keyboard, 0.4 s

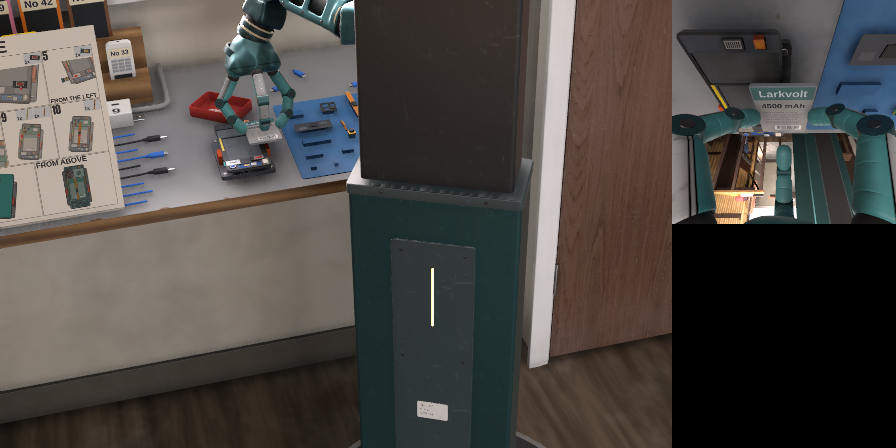R -170 923 1708, 11 90 -42, 95 -22 -24, 52, tips 0 -37 144, 33 19 145, -24 14 143. Base. Camera 979, -3 55 83, 100 5 0

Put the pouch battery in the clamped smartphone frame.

> a28 f6 s20 x15
